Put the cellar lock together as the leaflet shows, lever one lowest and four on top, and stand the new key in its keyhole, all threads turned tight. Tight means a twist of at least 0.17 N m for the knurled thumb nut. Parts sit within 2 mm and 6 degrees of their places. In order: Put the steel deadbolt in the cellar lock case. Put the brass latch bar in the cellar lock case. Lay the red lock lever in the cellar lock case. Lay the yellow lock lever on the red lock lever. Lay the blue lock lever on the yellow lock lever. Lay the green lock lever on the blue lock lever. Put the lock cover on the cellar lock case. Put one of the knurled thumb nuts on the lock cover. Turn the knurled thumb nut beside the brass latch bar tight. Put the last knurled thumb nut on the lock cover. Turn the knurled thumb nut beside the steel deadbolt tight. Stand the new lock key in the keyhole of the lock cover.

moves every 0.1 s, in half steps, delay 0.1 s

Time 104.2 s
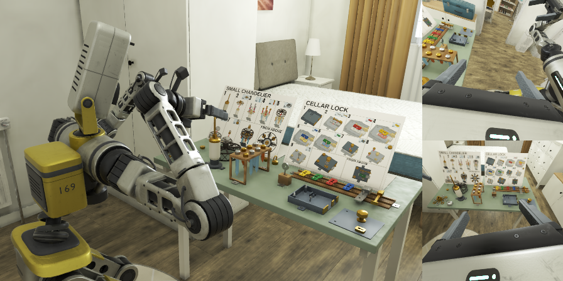C521 R498573483558542570581478446110e498603407 L466592572560538429426492433110e387627614

hold
B500500498
B500500492
B500500484
B500500476
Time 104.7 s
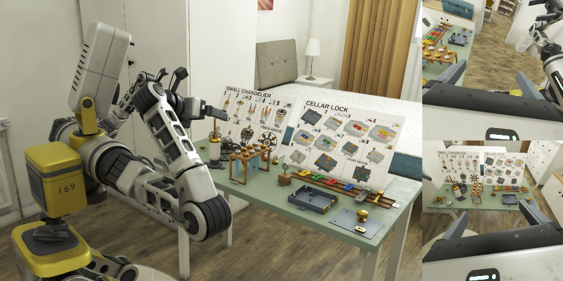C521 R498573481560542569580478444110e497603406 L467592571558538428425492435110e388627614

B500500468
L502500499 B500500461
R499500498 B500500454
B500500448
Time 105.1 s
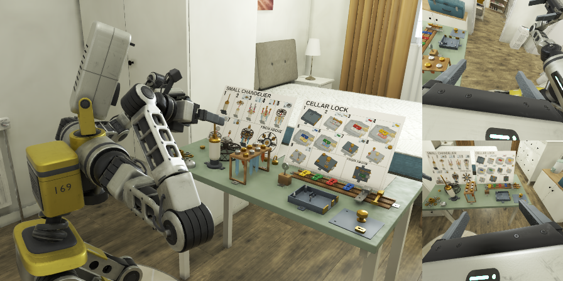C521 R496573471566542562574478436110e489603397 L475592563550538422418492443110e400627614

B500500442
B500500437
B500500432
B500500428
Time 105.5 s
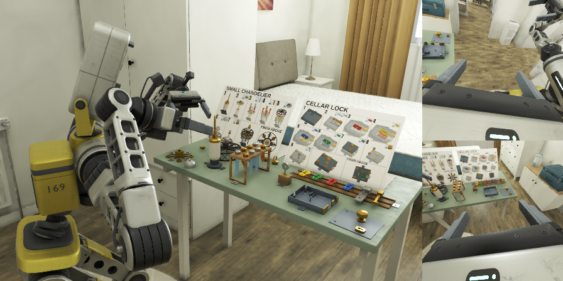C521 R490573453577542549560478424110e470603383 L487592548535538414409492459110e421627613

R501500497 B500500425
B500500423
R500500500 L499500498 B500500421
B500500419
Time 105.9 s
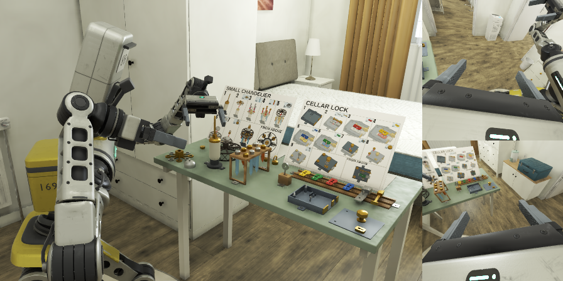C521 R478573433586542529541478411110e443603370 L497592526514538409402492482110e448627605

B500500419
B500500420
B500500421
B500500423
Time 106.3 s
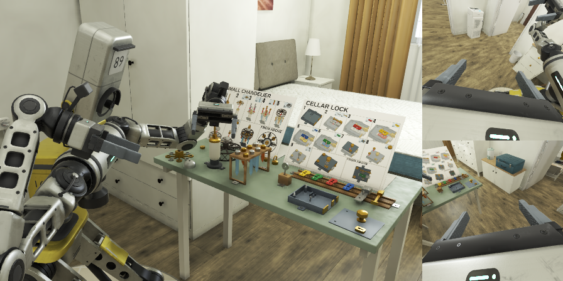C521 R461573416591542507518478404110e411603363 L502592501491538408401492507110e474627589

B500500426
B500500430
B500500434
B500500439
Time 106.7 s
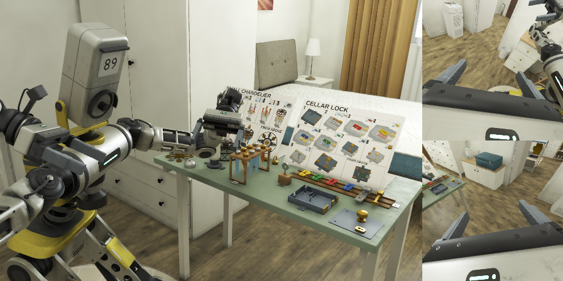C521 R441573404590542486496478403110e381603364 L501592478470538412405492529110e494627570

B500500445
L501500502 B500500451
B500500458
B500500465
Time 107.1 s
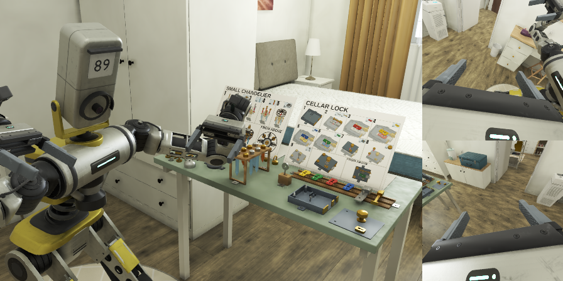C521 R426573399586542472479478405110e358603370 L497592461456538419411492544110e506627553

R503500501 B500500472
B500500479
B500500487
L501500502
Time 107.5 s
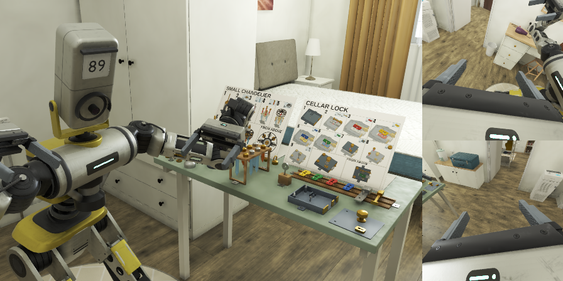C521 R419573397584542465472478407110e347603374 L494592454450538422414492551110e511627543

B506500502
B517500507
B529500512
B539501516
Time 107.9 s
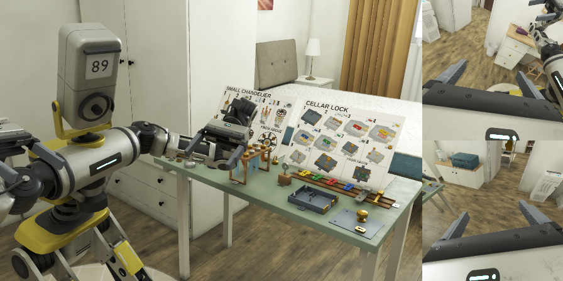C521 R424573395584542466473478406110e350603372 L499592453451538422414492550110e513627541

B548501519
B556501522
B561501524
R503500501 B563501526
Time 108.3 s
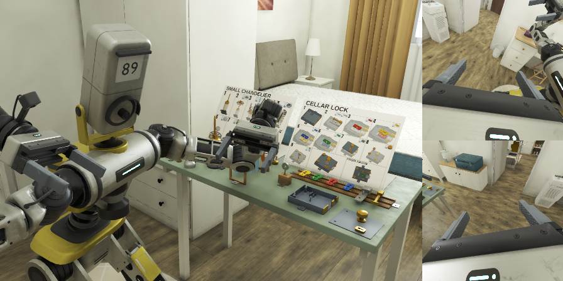C521 R450573385586542471479478405110e375603360 L521592448456538419411492544110e528627538

B563502526
B561502525
B557501523
B550501521
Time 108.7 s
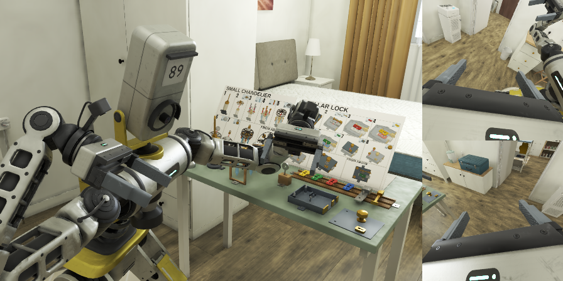C521 R483573376588542478486478403110e410603345 L549593444462538415408492537110e549627534

B542501517
B533501513
R497500499 B522500509
B510500505
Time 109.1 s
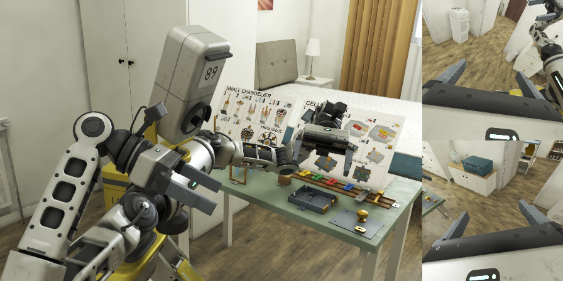C521 R504574372589542482491478403110e435603336 L566593443466538414406491533110e564627533

hold
hold
hold
hold
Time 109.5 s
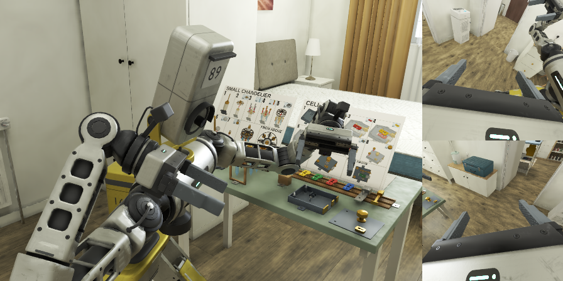C521 R505573372589542483492478403110e439603335 L567592443467538414406492532110e565627533

hold
L503502501501498502500
L513512498507492503500
L529526498514484507500
L549540499523474514500
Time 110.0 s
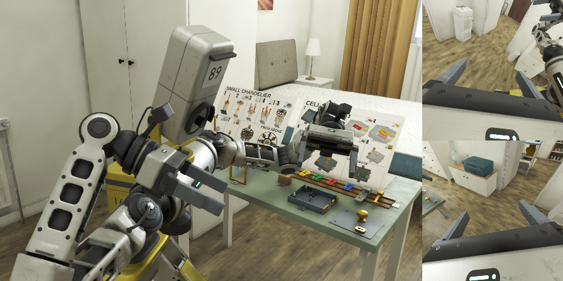C521 R505573372589542483492478403110e439603335 L569594443470540414405489528110e565626533

L567556504531462518500e499490510
L583572513537450521500e499488513
L598584527542438525500e498486516
L610590545544428527500
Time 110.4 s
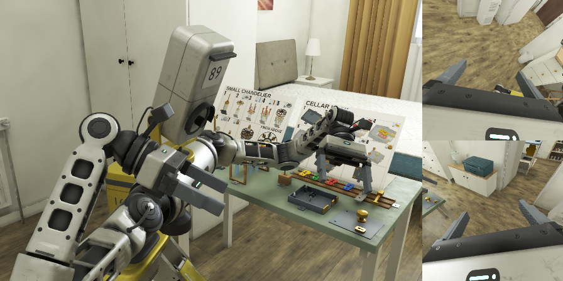C521 R505573372589542483492478403110e439603335 L586608445490559420405472491110e565624536

L619594566544418524500
L622596592544408519500
L621590617540402514500
L614580638539398508500e491478527
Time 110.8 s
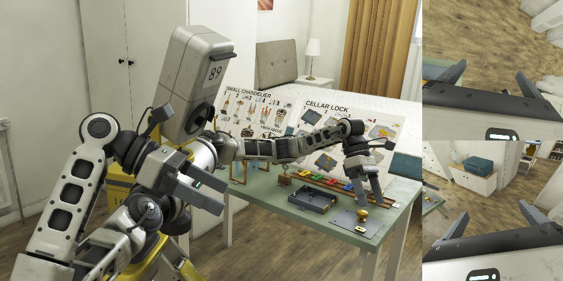C521 R505573372589542483492478403110e439603335 L612629461522583448438470427110e564620540

L603566655536396500500e491476527
L589550666532398494500e490482525
L571534668529404486500e489486524
L555518665527412480500e488484525
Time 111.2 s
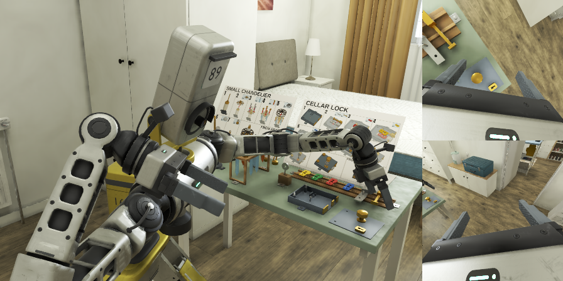C521 R505573372589542483492478403110e439603335 L635643501546589504518495402110e562615547

L540504653524422475500e490486521
L527496633521434474500e490486518
L517492611518448476500e493488514
L509490587515460479500
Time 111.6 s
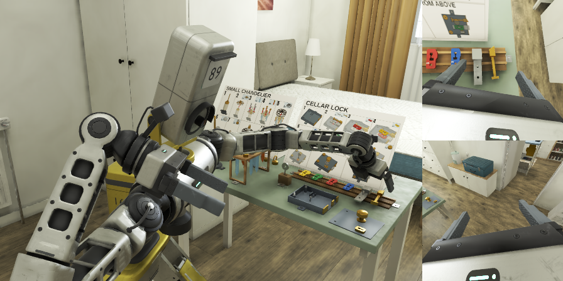C521 R505573372589542483492478403110e439603335 L642643530549576543564502423110e559612552

L504490562511472483500
L500494533506484491500
L500498512
hold
